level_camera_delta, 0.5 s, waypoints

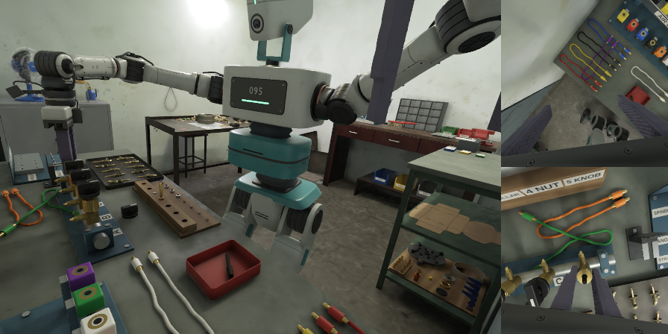R -468 260 658, 0 100 0, -35 0 94, 27. L 207 20 279, 0 100 0, -100 0 0, 128. Base. Camera 1195, 2 32 95, 100 -8 0

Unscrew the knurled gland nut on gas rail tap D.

R499500500500421500513 L500500500 B500500500
